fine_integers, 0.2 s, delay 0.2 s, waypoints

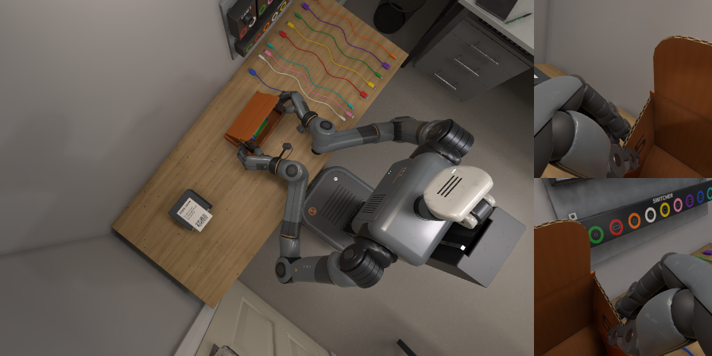R 583 -85 939, 74 35 -58, 54 -82 18, 1, tips 18 39 124, 25 61 127, 6 53 124, -12 45 120. L 583 116 937, 75 -31 -58, -50 -85 -19, 1, tips 18 -38 123, 25 -59 127, 6 -51 124, -12 -46 120. Base. Camera 394 238 2068, 5 -7 -100, -81 -59 0
58332,-8520,93928,-25509,-8928,-13936,136,1775,3916,12362,2468,6095,12745,560,5308,12403,-1242,4528,12004,58303,11559,93690,25943,-8447,14058,88,1839,-3789,12329,2457,-5949,12650,560,-5104,12441,-1246,-4560,11959,0,0,0

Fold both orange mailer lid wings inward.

58468,-8141,93387,-25371,-9180,-13730,0,1725,5348,11837,2265,3963,12042,560,5257,12432,-1251,4520,12004,58378,11119,93090,25868,-8669,13843,0,1605,-4782,11977,2354,-4610,12238,560,-5106,12342,-1272,-4494,11978,3,0,9
